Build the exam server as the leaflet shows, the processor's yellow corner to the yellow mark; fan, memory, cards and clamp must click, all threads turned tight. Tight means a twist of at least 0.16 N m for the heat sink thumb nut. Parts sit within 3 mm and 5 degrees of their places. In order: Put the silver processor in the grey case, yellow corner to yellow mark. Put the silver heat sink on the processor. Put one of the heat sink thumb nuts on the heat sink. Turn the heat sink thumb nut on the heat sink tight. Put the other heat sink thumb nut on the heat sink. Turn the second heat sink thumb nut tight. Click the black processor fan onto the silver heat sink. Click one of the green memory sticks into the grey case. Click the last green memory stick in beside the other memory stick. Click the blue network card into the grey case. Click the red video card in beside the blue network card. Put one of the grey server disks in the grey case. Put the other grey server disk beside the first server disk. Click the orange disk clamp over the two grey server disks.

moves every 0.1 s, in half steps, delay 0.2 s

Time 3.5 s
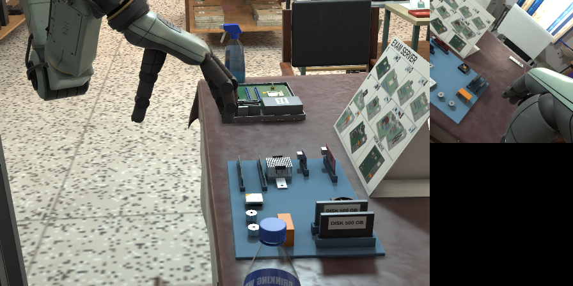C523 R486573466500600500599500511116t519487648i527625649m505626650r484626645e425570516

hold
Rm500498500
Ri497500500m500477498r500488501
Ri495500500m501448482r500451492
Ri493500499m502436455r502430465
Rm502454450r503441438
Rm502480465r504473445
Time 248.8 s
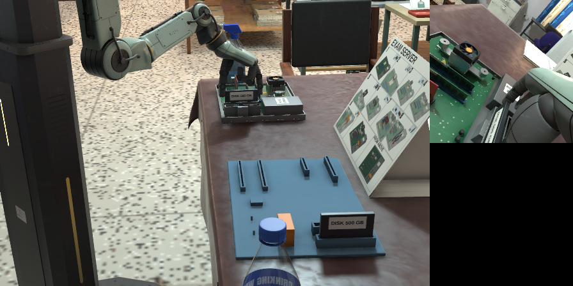C523 R517633667503600500600497506066t519498649i519611650m508554575r486552567e432585594

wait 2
Rt500513501i501487501
R500500500t500499500i500499500
Ri500501500
hold
Rt500500501i500501500
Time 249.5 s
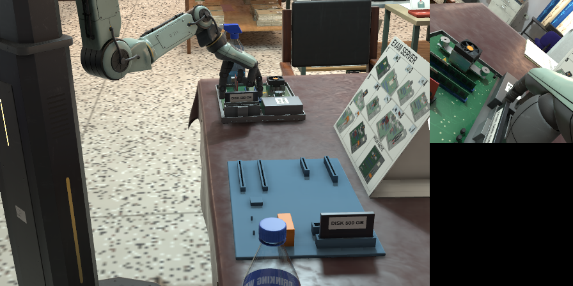C523 R517633667502600500600498506069t519495649i519613650m508554575r486552567e432585594

hold
Rt500496499i500505500m500500501r500500501
Rt500495499i500507500m500499506r500498505
Rt500494498i500507499m500499507r500496508
R500496500t500497500i500503500m500500507r500497508
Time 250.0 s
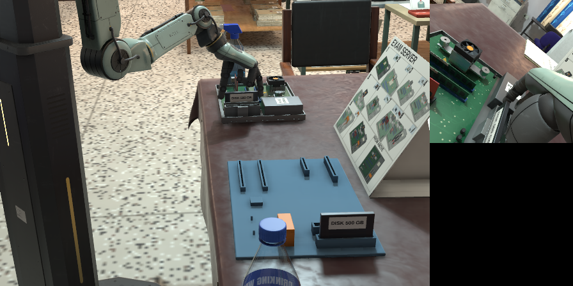C523 R517633667503600500600497506074t519493649i519617650m508554576r487552568e432585594

R501480498t501500500m500500507r500499506
R502464494m500500506r500500505
R506466473i500501500m500499505
R512476446
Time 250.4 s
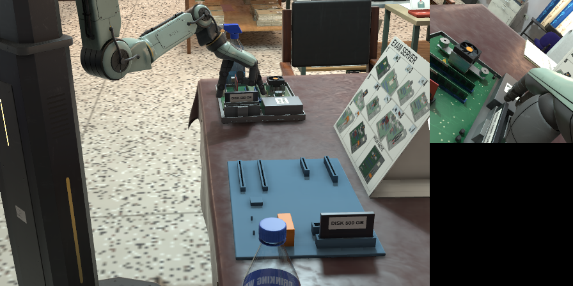C523 R517629666503600500600497506079t520489648i519620650m508553587r487549578e432585594

R518484420
R522486404
R523490398500502500500
R523492398
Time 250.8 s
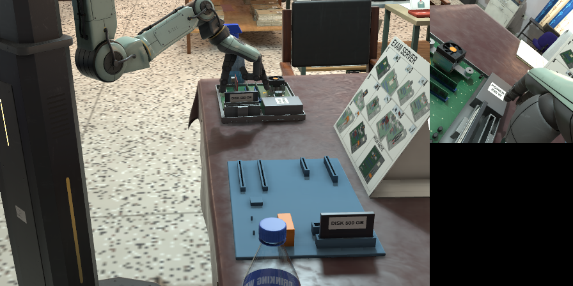C523 R520625653502600500600498506079t520490648i519622649m508552589r487549579e426585588

R523494398
R525496399
R524496400
R523496402
